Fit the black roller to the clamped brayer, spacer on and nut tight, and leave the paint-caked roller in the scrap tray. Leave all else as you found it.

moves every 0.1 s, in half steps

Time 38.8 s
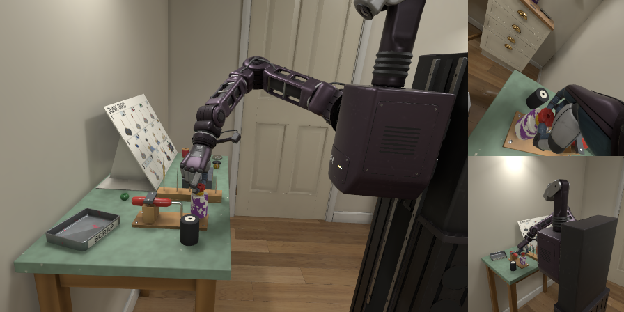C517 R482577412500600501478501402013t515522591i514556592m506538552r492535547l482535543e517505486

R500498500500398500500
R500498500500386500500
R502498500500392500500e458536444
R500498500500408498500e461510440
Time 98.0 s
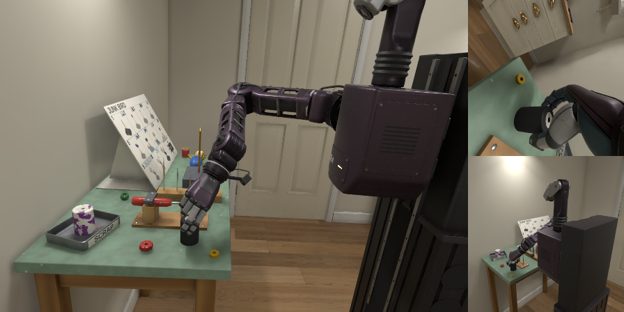C517 R480588392453588504490500401044t513510605i520567605m505567605r492534555l482532550e508523474

Rt500504500i500495500m500495500
Rt500504500i499500500m500495500
Ri499498500m500498500
Rt500512498i499494499m500495498r500500498l500501498
Rt501519496i499490498m500492497l501500498
Rt501514498i500493499m500493498r500500497l501500498
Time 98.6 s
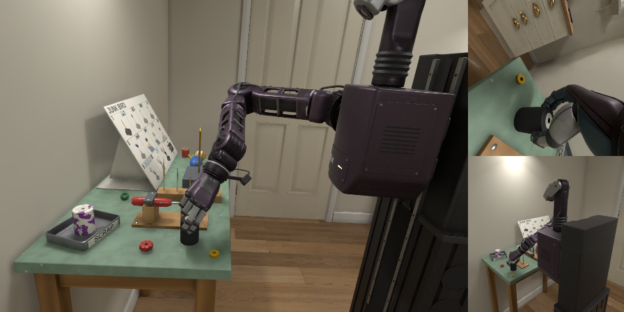C517 R480588392453588504490500401038t513513604i520565605m505564605r492534554l482533549e508523474

R502494498t501515498i499491499m500491498l501500498
R502486498t500516497r500500498l500500498
R502468498500498500500r500500498l500500498
R502446500t500517497r500500498l500500498
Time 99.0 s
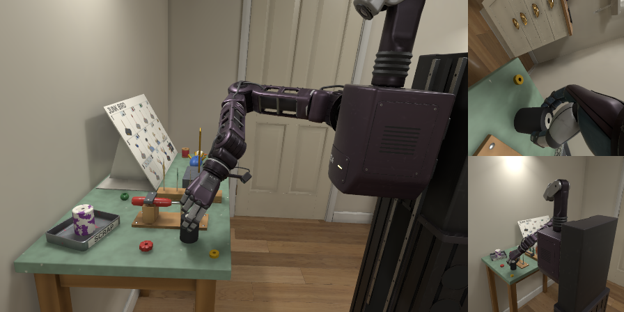C517 R480586392454588504490500400038t513513605i520564605m505563605r492534551l483533546e508521475

R503420506500496500500t501518497r500500498e513420511
R504398516500492500500t501520496i499490498m500490497r500500498l500500498e526394515
R507386531500490500500t501522495i499489498m500489497r500500498l500501498
R510386551502490500500
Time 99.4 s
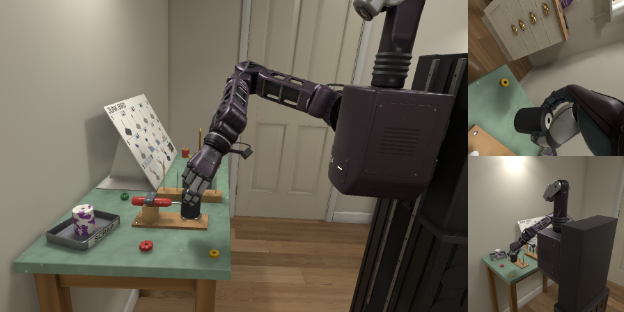C517 R480569395453588502495499400038t513513605i520564605m506563605r492534549l482533544e512504478

R511408567502492500500r499501499
R511438579500492500500l500501499e577448562
R510476573500494500500e561494564
R508510551500496500500
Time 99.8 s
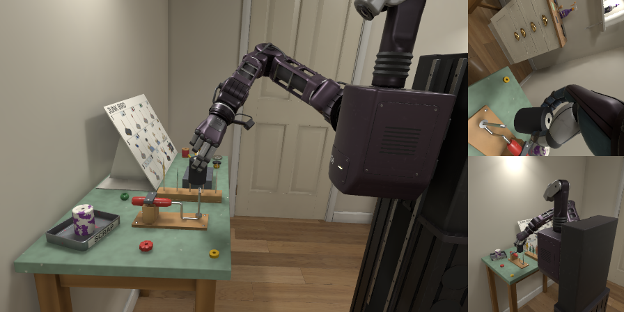C517 R482556408453588500500499400037t513513604i520564605m506563605r491535548l482535543e525492488

R505524528t502522495r500501499
hold
hold
hold
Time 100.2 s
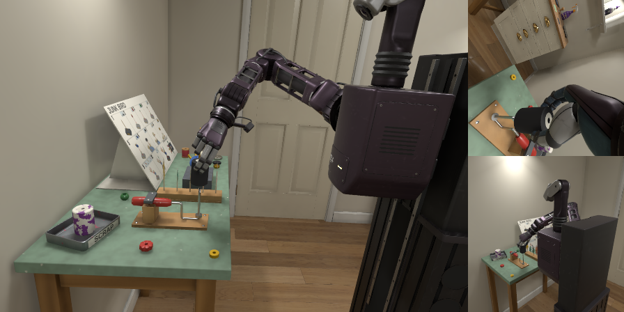C517 R483559412453588499501500400037t513513604i520564605m506563605r491535547l482535543e527495491

R502500500
hold
R502504498500498498500
R502508496
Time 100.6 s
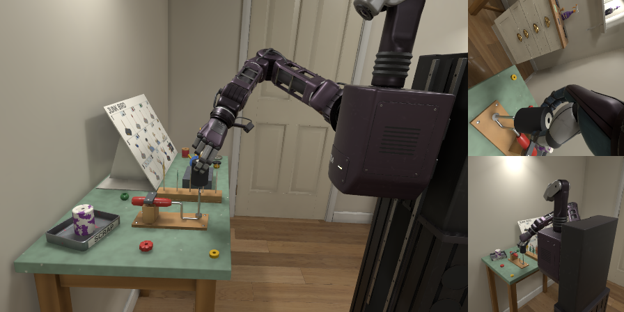C517 R483559412454589499501500400037t513513604i520564605m506563605r491535547l482535543e527495492

R502510496502500496500
R502512498
R502512498
R502512498500500498500
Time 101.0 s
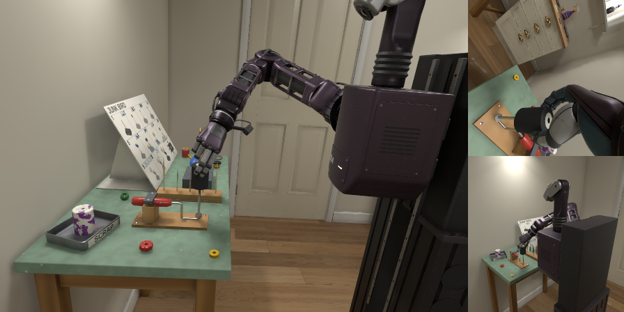C517 R483562412455589500501500400037t513513604i520564605m506563605r491535547l482535543e526496491

R502510498
R502510498
R502512498
R502510498
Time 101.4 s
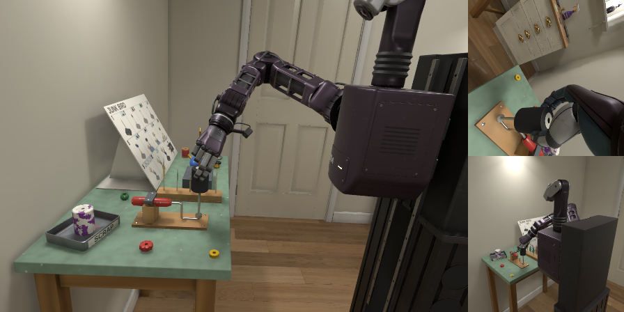C517 R483564412456590499501500400037t513513604i520564605m506563605r491535547l482535543e525498491

R502506498
hold
R502500498
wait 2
R502516498
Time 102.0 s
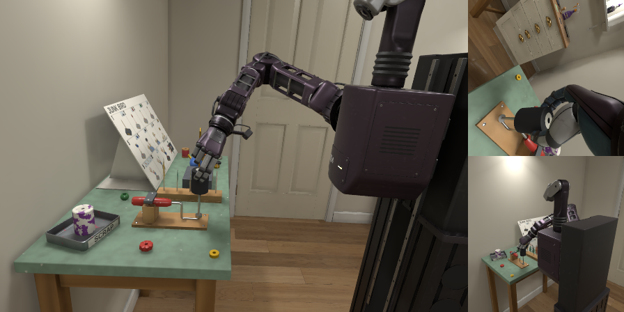C517 R483565412456590499501500400037t513513604i520564605m506563605r491535547l482535543e525498491

R502534498
R500552498
R500558498
R502558498
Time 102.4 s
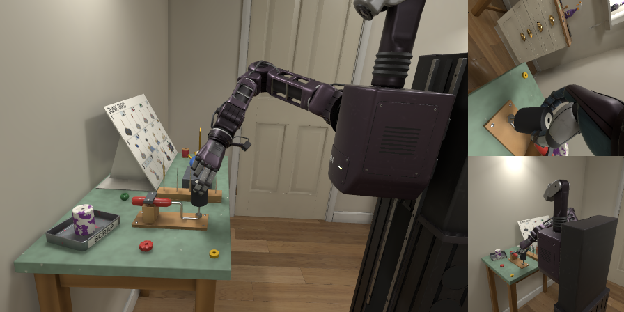C517 R483575412456590499501500400037t513513604i520564605m506563605r491535547l482535543e522505491

R502550500
R502536500
R502524498
R502512498
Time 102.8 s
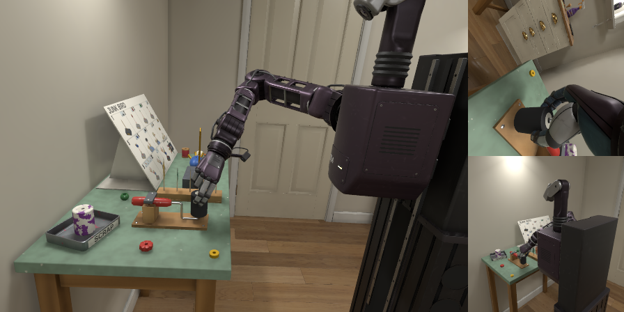C517 R483581412456590499501500400037t513514604i520564605m506563606r491535547l482535543e521512491

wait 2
Rt501516497i499492499m499491498
Rt500506499i500497499m500497499
Rt500499500i500501500m500501500
Rt500497500i500503500m501503500
Rt500495500i500505500m500505500
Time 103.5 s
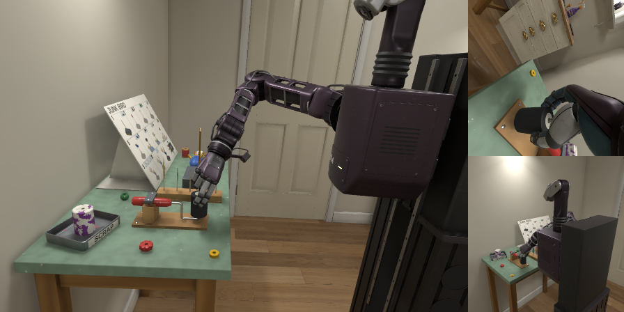C517 R483581412456590499501500400042t513511604i520566605m505565606r491535547l482535543e521513491

Rt500490500i500511500m500512500r500500503l500499501
Rt500493500i500508500m500509500r500499503l500499504
Rt500496500m500505500r500499506
Ri499500500l500499505
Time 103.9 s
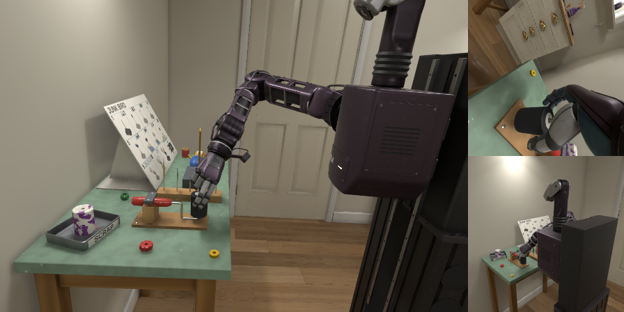C517 R483581412456590499501500400059t513503605i520575605m506575606r492534551l482534546e521513491

Rr500499504
R502498498t500501500l501499503
R504488498
R508476499r500500501
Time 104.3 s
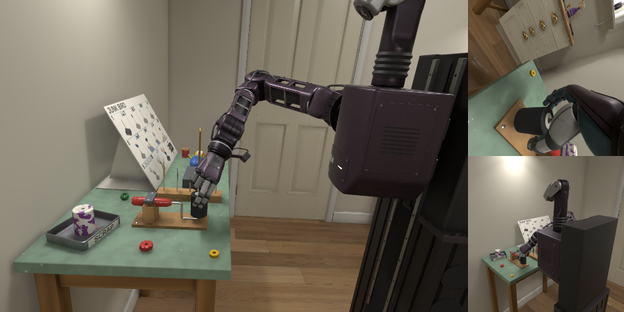C517 R483581412456590499501500400058t513504604i520575605m506575606r492534555l482532550e521512492

R514454498
R520438498
R518434498e521446506
R516446498e519454504
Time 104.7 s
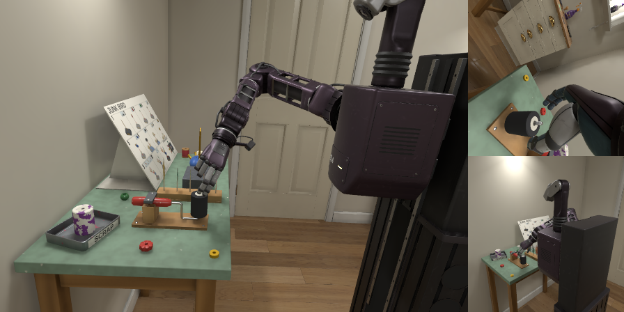C517 R486571412455590499501500400058t513504604i520575605m506575606r492534555l482532550e524505493

R510468497e510472499
Re506488503
R502498498
hold
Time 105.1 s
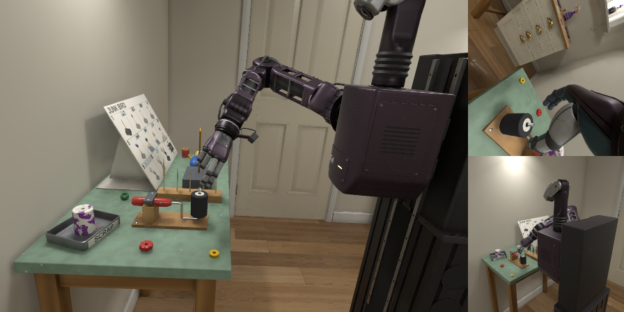C517 R487567412456590499501500400058t513504604i520575605m506575606r492534555l482532550e525502493

hold
Ri500501500m500499499
Rt500497500i499504500m499488496
Rt500491500i496509500m498471483
Rt500487499i494512499m499466469
Rt500489498i495509498m501476466
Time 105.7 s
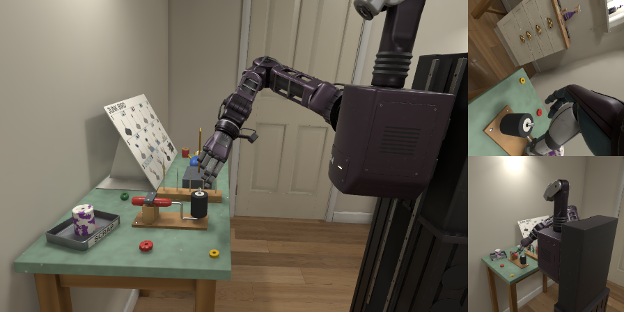C517 R487567412456590499501500400057t513496604i516584605m504546588r492534555l482532550e525502493

Rt500494499
Ri499502499
Rt500499500m500499495
Rm500500496
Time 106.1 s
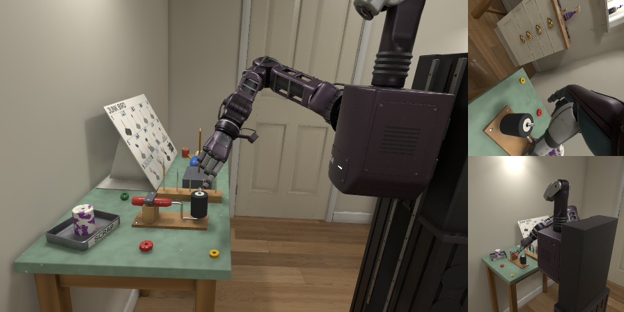C517 R487567412456590499501500400060t513490603i513589604m505537566r492534555l482532550e525502493

hold
hold
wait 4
R504504485500498498500t500508501i499490499
R507508469501496494500t500512497i499482490
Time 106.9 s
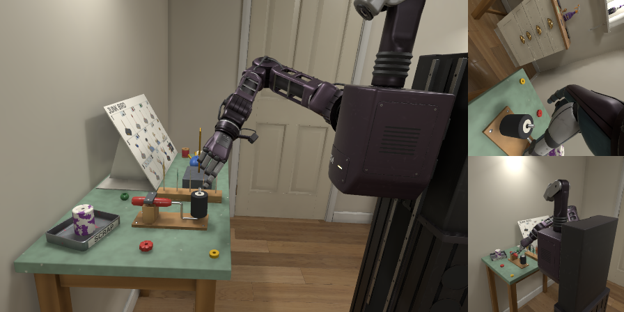C517 R487568411456590499502500400053t513494604i513582604m505537563r492534555l482532550e525502492

R512518444500492486500t500512494i500483487
R514524428502490478500t500512488i501489489
R519534415501486470500t500511489i501491496
R518540411502484468500t500511492i500497499
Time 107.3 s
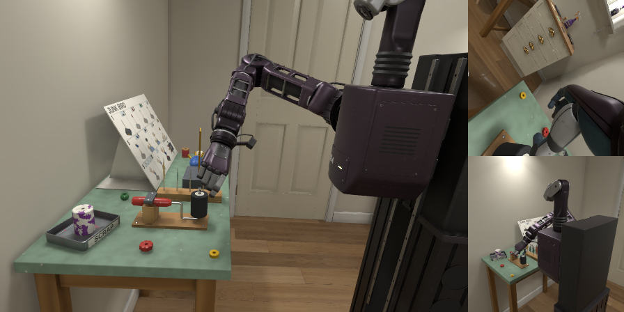C517 R491573398471596498509500400028t513510592i513565591m505537563r492534555l482532550e515501481

R519548413502484468500t500505498
R517552418500484468500t501508498i502490497m500500498r500500499l500501499
R514562430500486468500t500501500i500497500m500500499r500500501l500501500
R512564442501486472500t501506498i501494499r500500499
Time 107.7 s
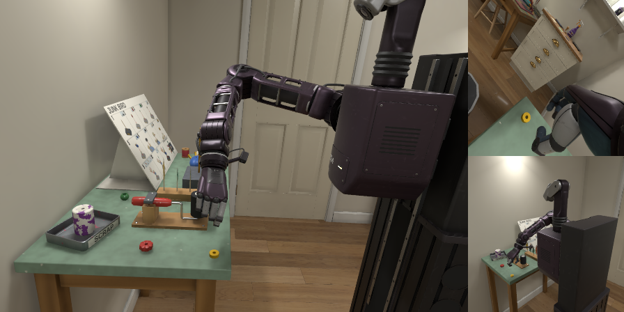C517 R494584383492600497519499402019t513517590i514559590m505537561r492534555l482533549e505510466

R510560463502490480500t501517494i502487494m500500498r500500498l500500499
R506546479500494486500t500499500i499503501m500500501r500500501l500500501
R503526492499498494500r500500501
Ri498510504l500500501
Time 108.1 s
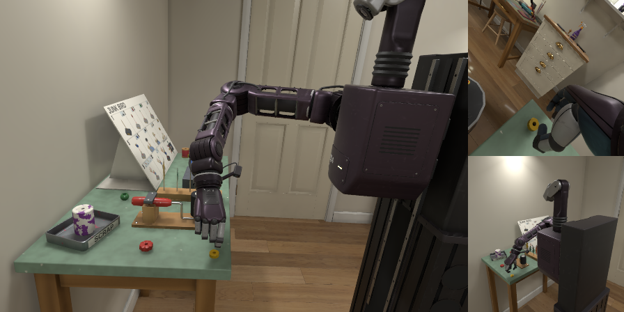C517 R495591379501600497523497403017t514519590i514560591m505537562r492534555l482533550e502522461

R502500498t500496501
Ri500501500
hold
R500508500e500500498
R500522498e497506492
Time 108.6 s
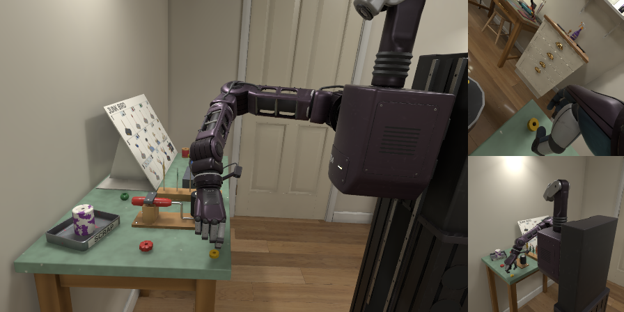C517 R495592379500600497523497403020t514517590i514562592m505537562r492534555l482533550e502522461

R500532498
R502536498
R502534500
R502530500
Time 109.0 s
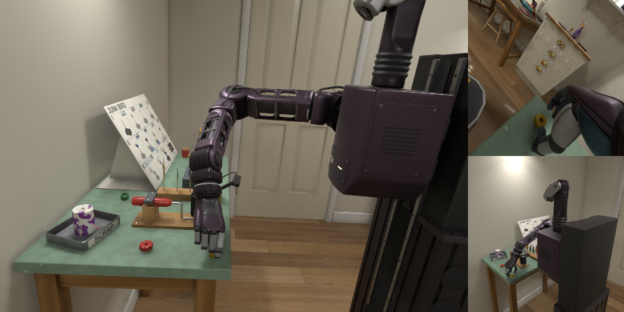C517 R495598379500600497523497403020t514517590i514562592m505537562r492534555l482533550e502525460

R502522498
hold
hold
hold
Rt501505500i501495500
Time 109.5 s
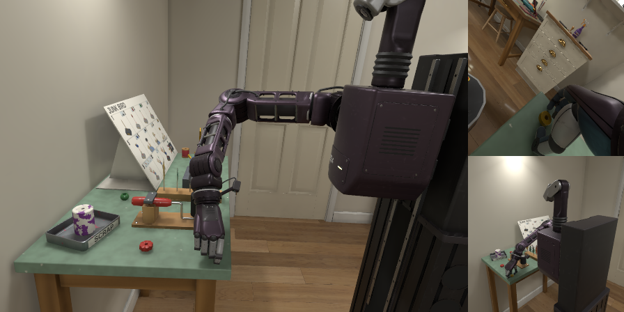C517 R495601379500600497523497403020t514517590i514562592m505537562r492534555l482533550e502527460

hold
R500500498i500495500
Rt500502500i500495500
Ri500495500
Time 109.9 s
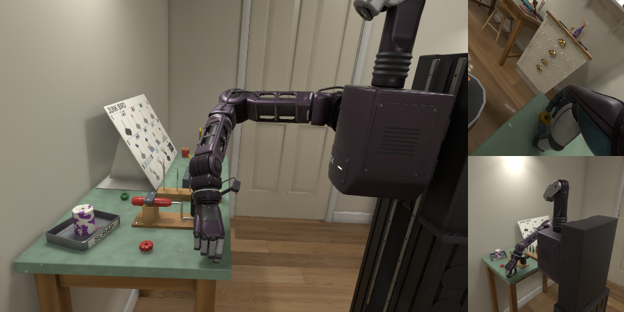C517 R495601379500600497522497403012t514522590i514556592m505537562r492534555l482533550e502527460

Rt500502500i501495500
Rt500503500i500495500
Rt500501499i500498499
Rt500504498i501496497m500500498r500500498l500500498
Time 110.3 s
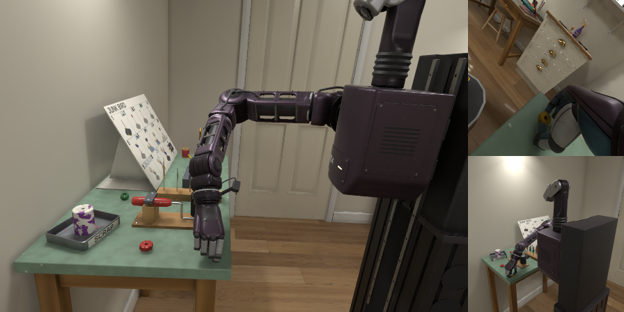C517 R495601379500600497523497403010t514522591i515553592m505537562r492534555l482533550e502527460

Rt501507497i502493496m500500497l501500498
Ri501494497r500500497
Rt501507497i501492497m500500497l501500498
R502498500r500500498
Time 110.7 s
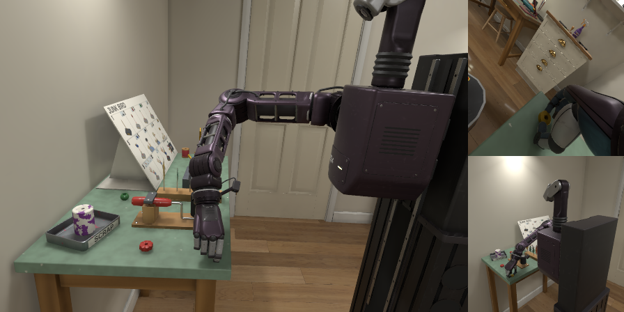C517 R495601379500600497523497403009t515523590i515553591m505537559r492534553l483533548e502527460

R502490500m500500497r500500498l500500498
R502480500
R500464500m500500497r500500498l500500498
R498448504500498500500
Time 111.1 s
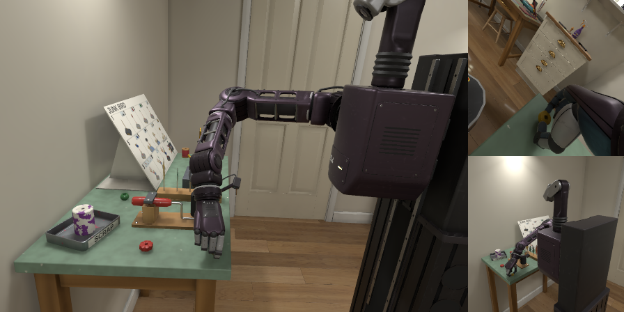C517 R495598380500600497523497403009t515524590i515553592m505537556r492533551l482533546e502525460

R494426517m500500498r500500498l500501498
R488412534500496500500e517452542
R480408555500496500500m500501498r500501498e524452556
R475416569
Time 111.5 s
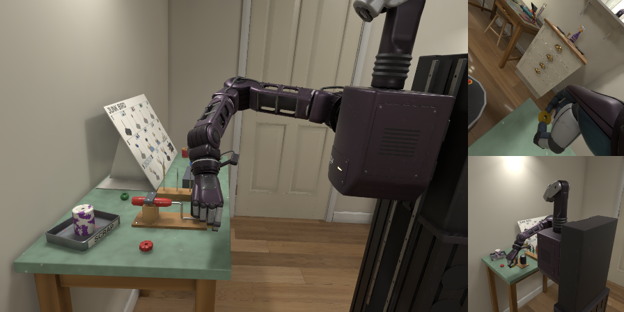C517 R493583385500600497524497403009t515524590i515553592m505537554r492534548l482534544e505517467

R469428584502496498500
R466444590502496498500
R464462593502494500500r500501499l500501499
R465480586e529504545
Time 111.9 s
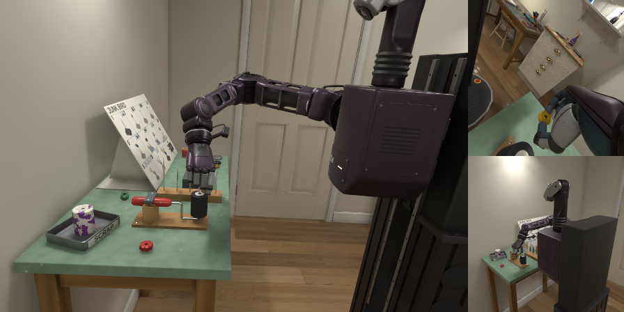C517 R486571402500600497527497404009t515524590i515553592m505538553r492534548l482534544e511515480

R473502567e522506532
R484518540
R494518517500498500500
hold
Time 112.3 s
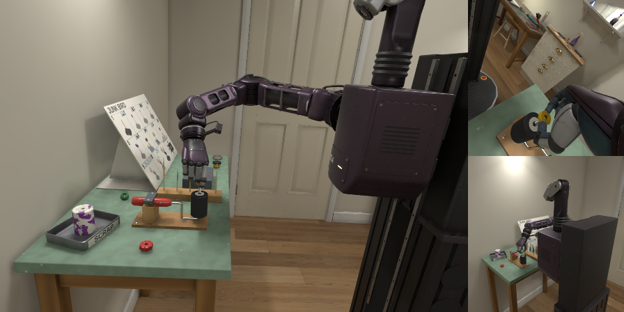C517 R482573412500600497528497404009t515524590i515553592m505538553r492535547l482535543e514517484

hold
hold
R502502498
R500506498
R500510498
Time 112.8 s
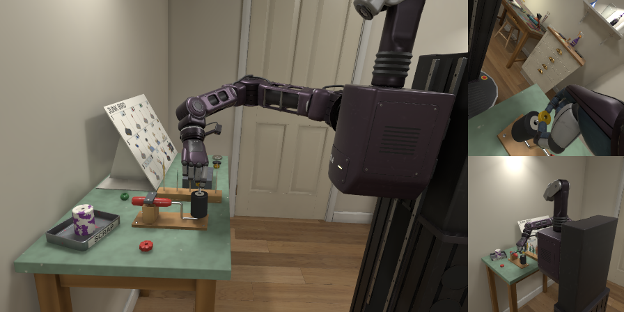C517 R482574412500600497529497404009t515524590i515553592m505538553r492535547l482535543e514518484

R500510498
R502510498
R502510498
R502510498
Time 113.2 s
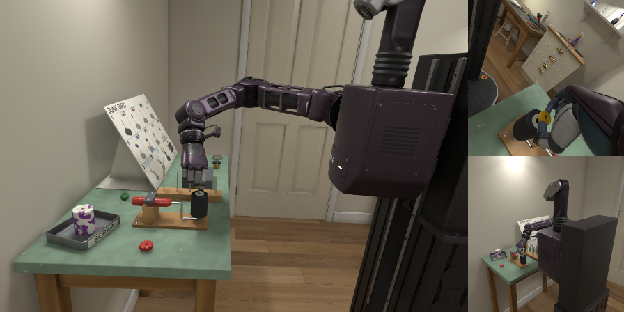C517 R482576412500600497529497404009t515524590i515553592m505538553r492535547l482535543e514519484

R502512498
R502512498
R502512498
R502510498
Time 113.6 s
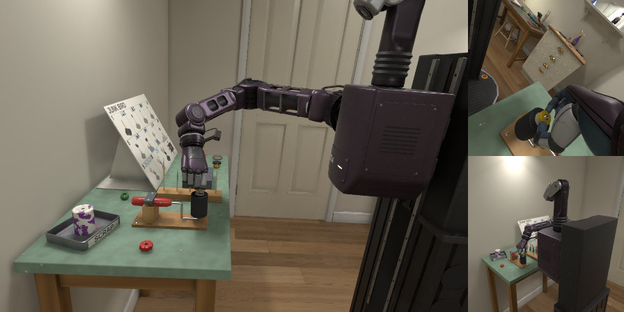C517 R482578412500600497529497404009t515524590i515553592m505538553r492535547l482535543e514520484

R502510498
R502508498
hold
hold
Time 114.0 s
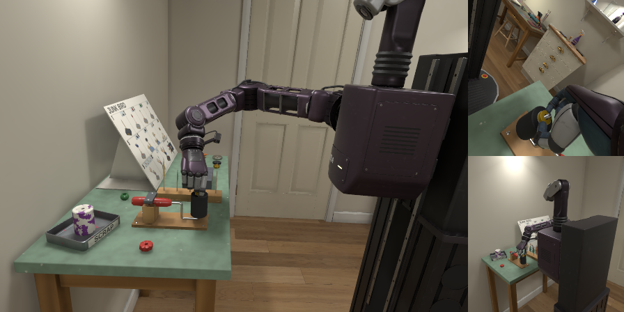C517 R482580412500600497529497404009t515524590i515554592m505538553r492536547l482535543e513521484

Rt500505498i501493497r500501500
Rt500502499i500498499
Rt500499500i500501500r500499500
Rt500496500i500503500r500499500
Rt499494501i499505500
Rt498488501i498513500m500499504r500500503l500499503
Rt497487500i498514499m500500505r500499503
